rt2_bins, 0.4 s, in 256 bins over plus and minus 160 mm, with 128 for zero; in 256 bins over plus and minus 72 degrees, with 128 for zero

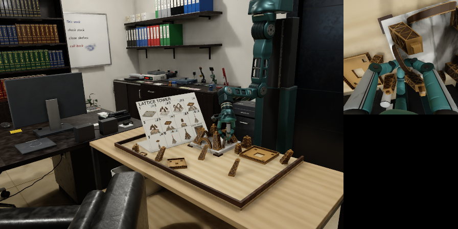R 413 -1 84, 0 0 -100, -70 -72 0, 10, tips 0 -12 153, 14 8 153, -10 6 152. Base. Camera 1535 806 594, -64 -72 -26, -74 68 -4

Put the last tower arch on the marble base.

0 128 128 137 128 128 128 254 128 128 128 129 128 128 128 128 128 128 128 128
